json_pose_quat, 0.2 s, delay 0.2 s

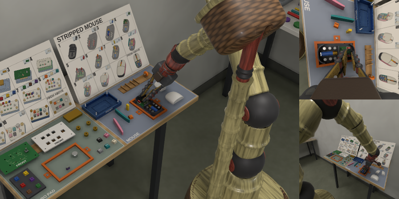R 605 -6 41, 34 32 -89, 90 15 40, 15. Base. Camera -556 874 1327, 59 -46 -67, -57 -82 6
{"arm": {"position": [0.605, -0.006, 0.041], "rotation": [0.033, 0.607, 0.758, 0.237], "gripper": 0.015}, "base": [0.000, 0.000, 0.000]}

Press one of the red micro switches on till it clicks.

{"arm": {"position": [0.605, -0.008, 0.060], "rotation": [0.048, 0.697, 0.688, 0.199]}}
